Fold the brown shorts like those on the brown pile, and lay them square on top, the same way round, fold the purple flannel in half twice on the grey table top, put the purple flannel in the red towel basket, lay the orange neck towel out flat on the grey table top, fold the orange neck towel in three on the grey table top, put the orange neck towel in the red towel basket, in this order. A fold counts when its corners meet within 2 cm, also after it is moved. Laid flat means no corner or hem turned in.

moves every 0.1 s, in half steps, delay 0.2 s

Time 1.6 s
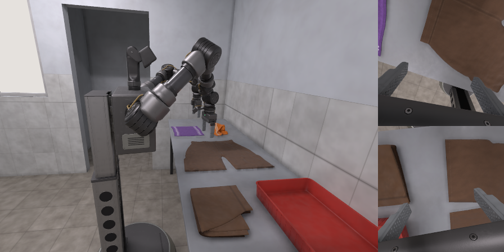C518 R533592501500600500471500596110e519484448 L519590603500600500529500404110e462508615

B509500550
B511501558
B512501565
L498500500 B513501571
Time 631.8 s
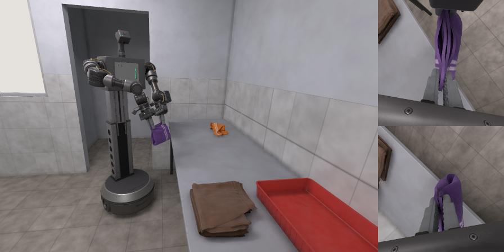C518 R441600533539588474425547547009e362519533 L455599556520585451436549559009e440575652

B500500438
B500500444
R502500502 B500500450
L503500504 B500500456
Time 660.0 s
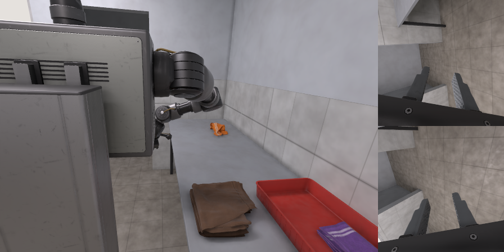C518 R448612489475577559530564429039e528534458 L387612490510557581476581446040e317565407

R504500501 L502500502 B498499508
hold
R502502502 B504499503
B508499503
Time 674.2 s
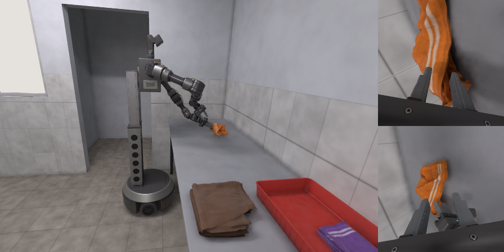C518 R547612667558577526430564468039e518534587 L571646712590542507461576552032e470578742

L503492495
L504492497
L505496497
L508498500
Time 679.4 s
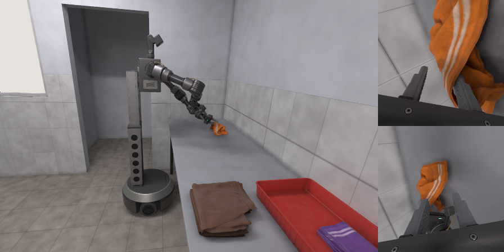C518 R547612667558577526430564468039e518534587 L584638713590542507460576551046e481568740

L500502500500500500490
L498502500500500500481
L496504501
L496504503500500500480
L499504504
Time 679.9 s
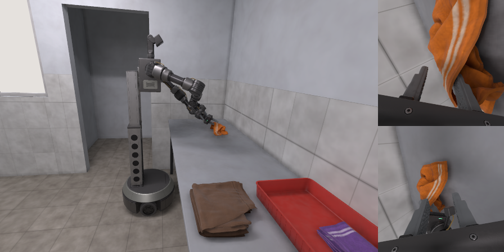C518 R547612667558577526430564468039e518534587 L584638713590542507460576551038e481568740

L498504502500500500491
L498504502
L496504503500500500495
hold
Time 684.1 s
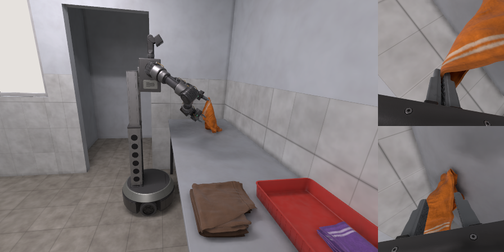C518 R542613659568553550446583486045e504545567 L558577712588547490475563574003e482545790

hold
hold
hold
hold
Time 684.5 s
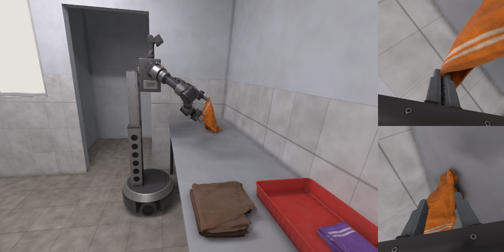C518 R542613659568553550446583486045e504545567 L558577712588547490475563574003e482545790

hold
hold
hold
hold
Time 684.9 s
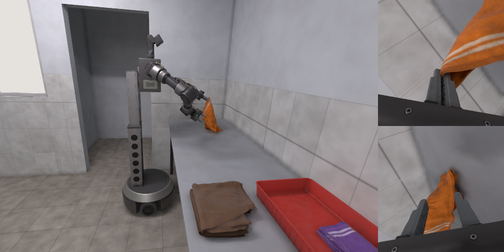C518 R542613659568553550446583486045e504545567 L558577712588547490475563574003e482545790

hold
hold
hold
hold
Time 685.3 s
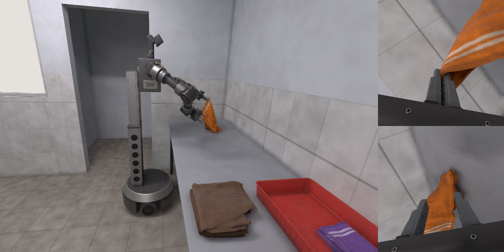C518 R542613659568553550446583486045e504545567 L558577712588547490475563574003e482545790

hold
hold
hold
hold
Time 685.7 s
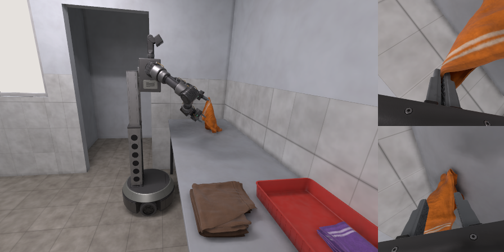C518 R542613659568553550446583486045e504545567 L558577712588547490475563574003e482545790

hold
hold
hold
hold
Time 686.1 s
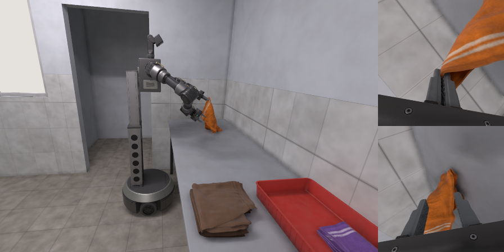C518 R542613659568553550446583486045e504545567 L558577712588547490475563574003e482545790

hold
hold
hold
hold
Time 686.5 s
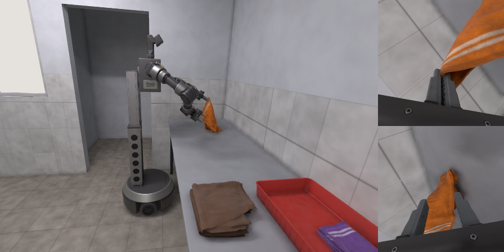C518 R542613659568553550446583486045e504545567 L558577712588547490475563574003e482545790

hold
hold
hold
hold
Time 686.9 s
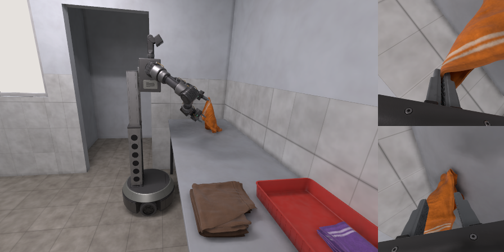C518 R542613659568553550446583486045e504545567 L558577712588547490475563574003e482545790

R497498496502500502500 L499498496
R494498491505502505500 L498498492500498500500
R490496480512508508500 L497498484500494500500
R485492468519512513500 L495496475500490500500
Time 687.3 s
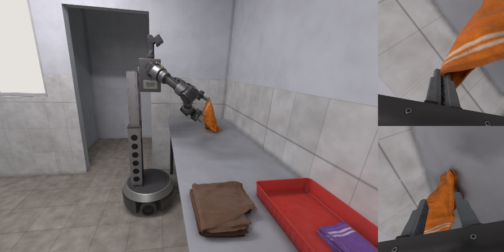C518 R542613659568553551446583486045e504545567 L558577712588547490475563574003e482545790

R480490461524514516500 L495496466500486500500
R479490457526514517500 L496494460502484500500
R480490459528516519500 L500494457502484500500
R482490463528516519500 L501494455500484500500
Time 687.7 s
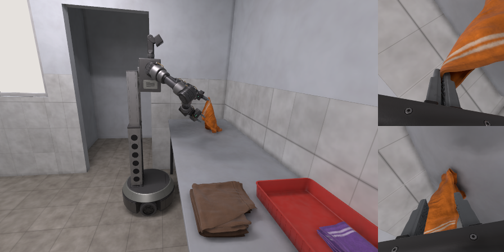C518 R539612654567553552439579499045e500544561 L557576708588547495471563572003e484547784

R483490467528516519500 L503496454500484500500
R483490469528516519500 L503494453500484500500
R486490470528516519500 L505492452500484500500
R487488474526516519500 L504492450500484500500
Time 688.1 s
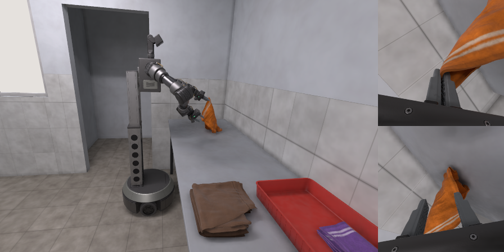C518 R535610646567551554431569520045e494542553 L558575700588547504463562569003e488550772

R487490478527516521500e485484478 L506494448500484500500
R490490480527516521500e488484480 L507494445500482500500
R490490482528516519500e486488480 L511494445500480500500
R491490484526516519500 L513492442500480498500
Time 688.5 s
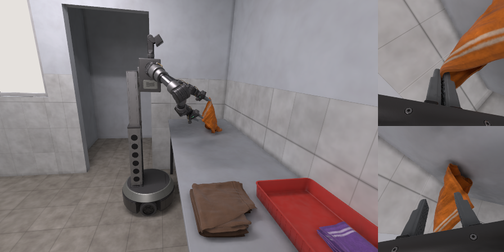C518 R533608641566550556426554539045e490540548 L559574690587547514456562565003e492550758

R491490486527516521500 L514492438500480498500
R493490487526516519500 L514492438500482500500
R494492489524514518500 L515494442500484500500
R494492493522512516500 L512494449500486500500
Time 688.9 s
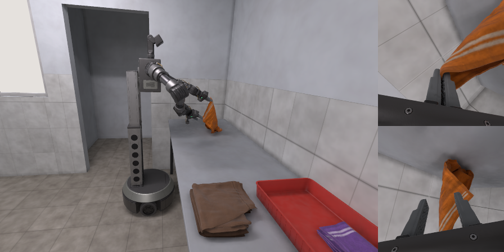C518 R531606638565549558425535556045e487538544 L561573679585547525448563558003e495548740

R497494496515508511500 L509494462500488500500
R498496500510506508500 L505496476
L504498491
hold
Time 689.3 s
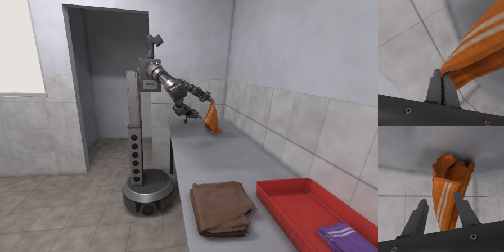C518 R530605636565547559427518566045e485537542 L564572668582547534442562553003e494545723

L500500502
hold
hold
L500500500500498500500
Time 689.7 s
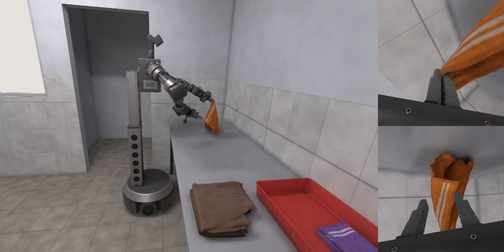C518 R530604636565547559428515567045e485537542 L565572667581547535442563552003e494544721

hold
hold
L498498500
hold
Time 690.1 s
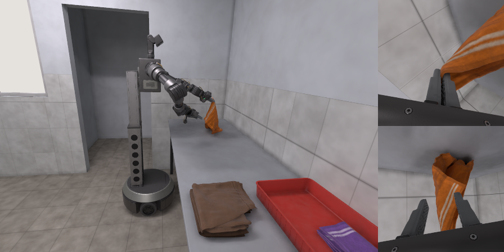C518 R530604636565547559428515567045e485537542 L565572667581547535441562552003e494544721

hold
hold
hold
hold
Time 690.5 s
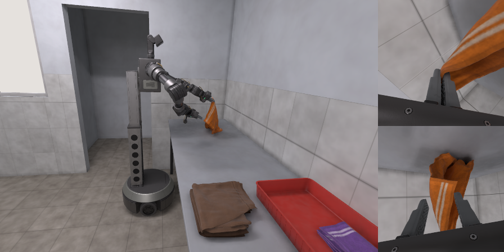C518 R530604636565547559428515567045e485537542 L564572667581547535441562552003e494544721

hold
hold
hold
hold
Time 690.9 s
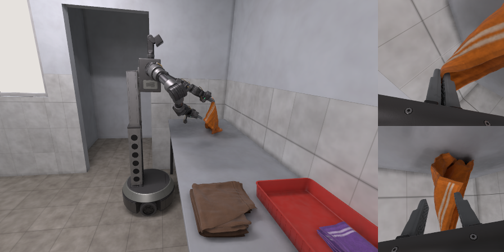C518 R530604636565547559428515567045e485537542 L564572667581547535441562552003e494544721

hold
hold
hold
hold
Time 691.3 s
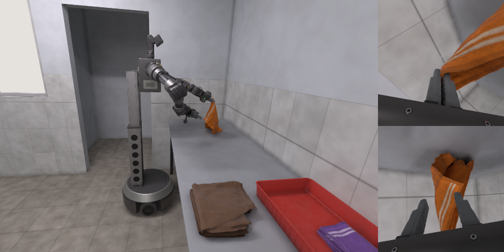C518 R530604636565547559428515567045e485537542 L564572667581547535441562552003e494544721

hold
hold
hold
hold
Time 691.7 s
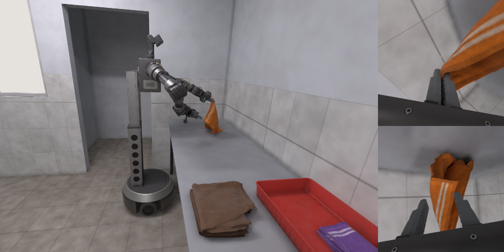C518 R530604636565547559428515567045e485537542 L564572667581547535441562552003e494544721

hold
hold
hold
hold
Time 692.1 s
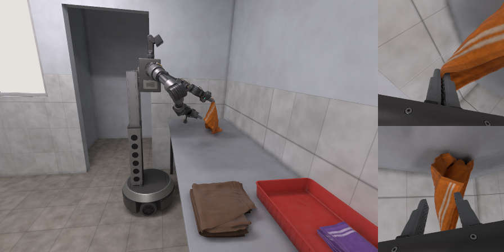C518 R530604636565547559428515567045e485537542 L564572667581547535441562552003e494544721

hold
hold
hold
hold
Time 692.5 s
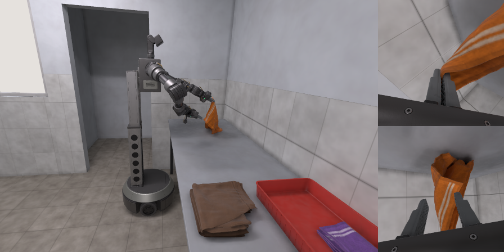C518 R530604636565547559428515567045e485537542 L564572667581547535441562552003e494544721

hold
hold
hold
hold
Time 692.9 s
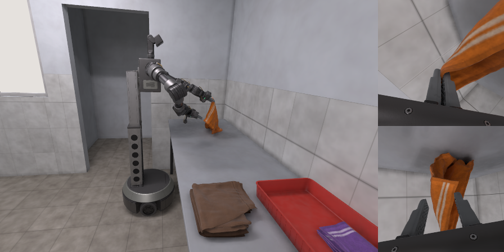C518 R530604636565547559428515567045e485537542 L564572667581547535441562552003e494544721

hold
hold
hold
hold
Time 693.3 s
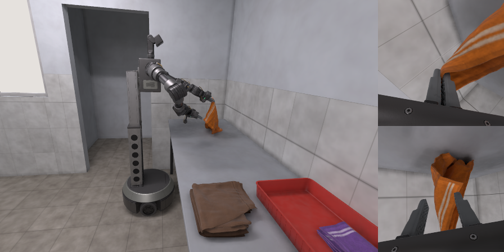C518 R530604636565547559428515567045e485537542 L564572667581547535441562552003e494544721

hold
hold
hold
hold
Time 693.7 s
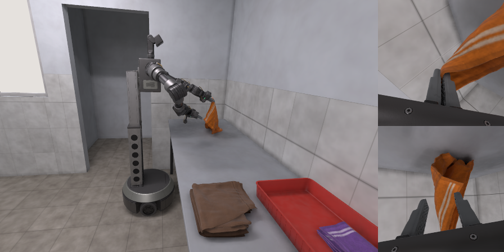C518 R530604636565547559428515567045e485537542 L564572667581547535441562552003e494544721

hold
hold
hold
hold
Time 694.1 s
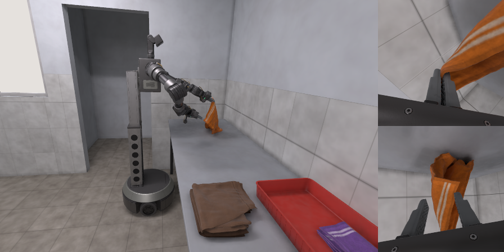C518 R530604636565547559428515567045e485537542 L564572667581547535441562552003e494544721

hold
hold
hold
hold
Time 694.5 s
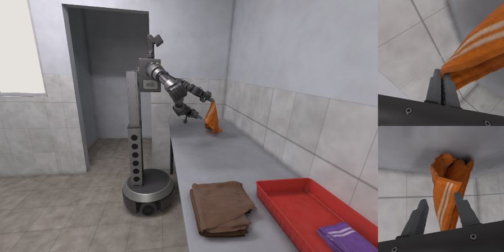C518 R530604636565547559428515567045e485537542 L564572667581547535441562552003e494544721

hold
L500500500498500500500
L500500502496498499500
L501500504492494500500
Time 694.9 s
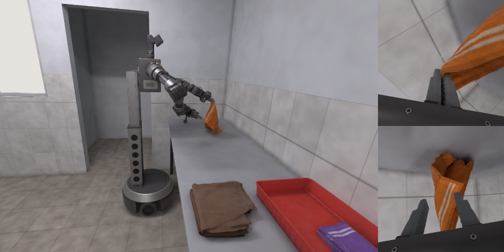C518 R530604636565547559428515567045e485537542 L564572667581547535441562552003e494544721

L501500506489490498500
L501500506485486499500
L501500506481484498500
L502500508477482498500
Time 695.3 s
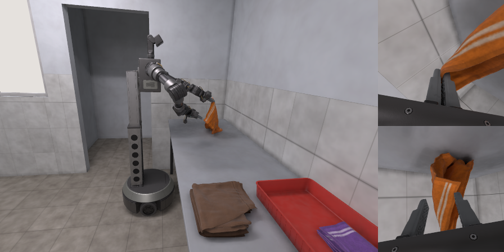C518 R530604636565547559428515567045e485537542 L565572668580548536440565547003e494544721

L502502510477482497500
L502502510475480497500
L502502510475480497500
L502500508475480497500
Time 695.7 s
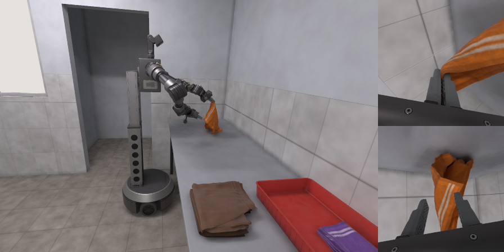C518 R530604636565547559428515567045e485537542 L565572669577552538437571530003e493545720

L502500508475480497500
L502502508475480497500
L502502510475480497500
L502502510475480497500
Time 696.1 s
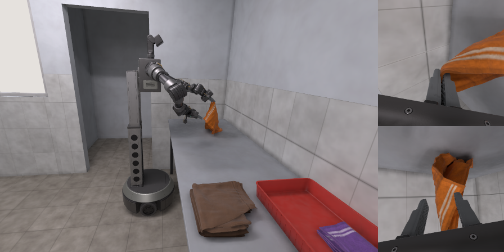C518 R530604636565547559428515567045e485537542 L566572671573557539436576509003e493546720

L502500510475478497500
L502502508475480499500
L501502506475480499500
L502502508475480497500
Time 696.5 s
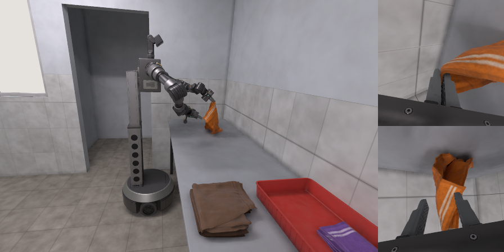C518 R530604636565547559428515567045e485537542 L566573672568562538437577487003e492547720

L504500507477480497500
L504500509477480497500
L504500507475480497500
L502502508475480497500
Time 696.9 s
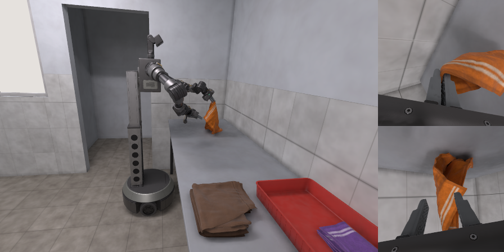C518 R530604636565547559428515567045e485537542 L567573674564567536441574467003e492548719

L502502508475480497500
L502502508475480497500
L504500507475480497500
L503500505475480497500
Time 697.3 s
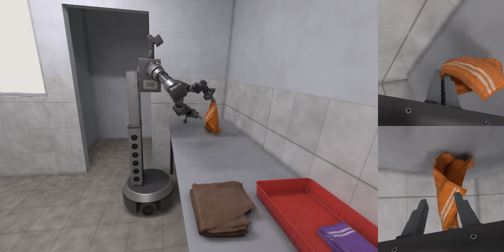C518 R530604636565547559428515567045e485537542 L567574675561572533448568448003e491549719

L503500505475480497500
L501500506475478497500
L502500508475480497500
L503502505475480497500
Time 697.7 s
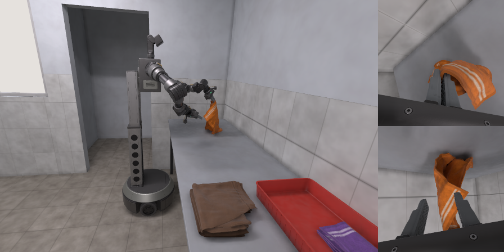C518 R530604636565547559428515567045e485537542 L568574676558576529458558430003e490550720

L504502507475480497500
L503500505477480498500
L503500505479482498500
L501500504483486497500
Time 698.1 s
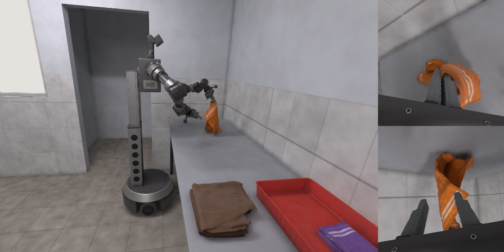C518 R530604636565547559428515567045e485537542 L568574677556580523470546417003e489552720

L501500504485488499500
L501500504490492500500
L500498502494494499500
hold
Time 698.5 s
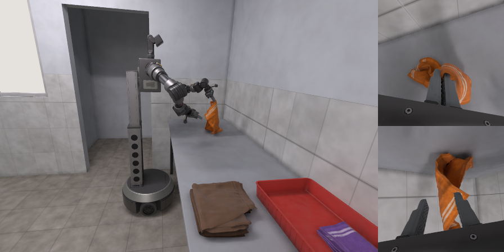C518 R530604636565547559428515567045e485537542 L569574678555581519479536409003e489553720

L500498500
hold
hold
hold
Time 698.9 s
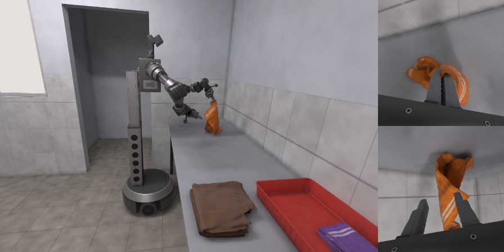C518 R530604636565547559428515567045e485537542 L569574679554582519482533407003e489553720

hold
L500500500498500500500
hold
hold
hold
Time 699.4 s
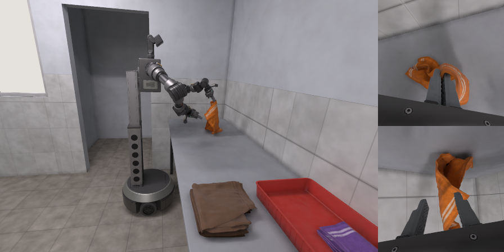C518 R530604636565547559428515567045e485537542 L569574679554582518482533407003e489553720

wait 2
R498498502502502500500
R500496508504506501500
R497494517509512502500
R499492525511518504504
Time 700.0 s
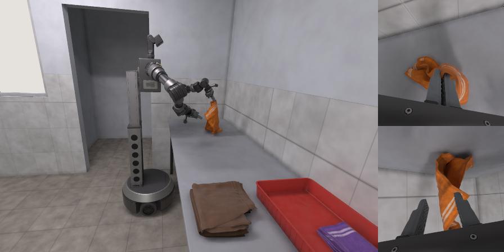C518 R530604636566547559428515568045e485537542 L569574678554582518481532407003e489554720

R499492533513524505500
R499490537515528505500
R498490539518530507500
R497492537516530507503e504574560
